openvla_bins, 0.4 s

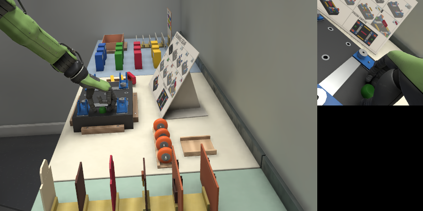R -201 9 1243, 5 91 40, 97 -14 19, 35, tips 15 21 125, 24 72 125, 6 70 125, -10 40 66. Base. Camera 566, -3 -92 -39

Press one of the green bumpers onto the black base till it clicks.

129 118 123 128 128 128 104 128 128 128 128 128 128 129 129 128 128 128 128 128 128 128
